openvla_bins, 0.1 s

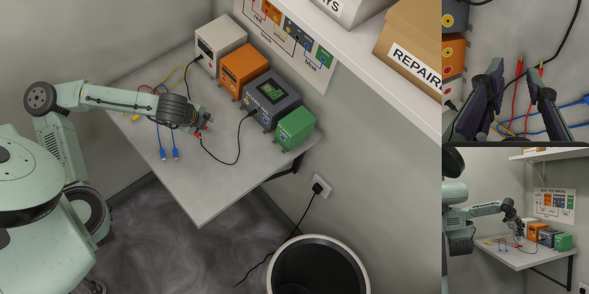R -55 -71 1324, 26 9 96, -45 89 4, 28. Base. Camera 1196, 3 -50 -86

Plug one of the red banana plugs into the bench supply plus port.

125 129 129 133 130 136 60 128 128 128
